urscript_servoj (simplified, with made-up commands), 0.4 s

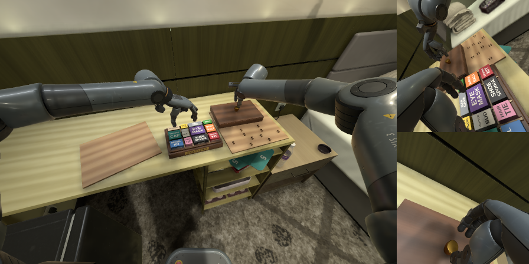R joints 89 44 -104 65 78 -40 56, 788 -200 102, -1 -1 -100, 100 -5 0, 36, tips 16 21 124, 26 73 125, 6 73 124, -13 40 66. L joints 82 64 -82 107 95 -41 -4, 600 72 134, 2 0 -100, -48 88 -1, 73, tips 17 -2 123, 28 -91 125, 6 -92 124, -13 -41 63. Torso joints 666. Base. Camera 131 3 561, 69 1 -73, 2 -100 0
right: servoj([1.5600, 0.7710, -1.8181, 1.1291, 1.3599, -0.7068, 0.9695])
right: rq_move(160)
right: set_thumb([0.016, 0.021, 0.124])
right: set_index([0.026, 0.073, 0.125])
right: set_middle([0.006, 0.073, 0.124])
right: set_ring([-0.013, 0.040, 0.066])
left: servoj([1.4289, 1.1155, -1.4397, 1.8590, 1.6639, -0.7141, -0.0678])
left: rq_move(60)
left: set_thumb([0.017, -0.002, 0.123])
left: set_index([0.028, -0.091, 0.125])
left: set_middle([0.006, -0.092, 0.124])
left: set_ring([-0.013, -0.041, 0.063])
set_torso([0.666])
set_base([0.000, 0.000, 0.0000])

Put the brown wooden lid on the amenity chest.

right: servoj([1.5472, 0.7556, -1.8240, 1.1158, 1.3439, -0.6910, 0.9857])
right: rq_move(161)
right: set_ring([-0.013, 0.040, 0.067])
left: servoj([1.4123, 1.4293, -1.5314, 2.1286, 1.3185, -0.6680, 0.4880])
left: set_index([0.027, -0.091, 0.124])
left: set_middle([0.006, -0.091, 0.124])
left: set_ring([-0.013, -0.040, 0.067])
set_torso([0.664])
set_base([0.000, 0.000, -0.0002])
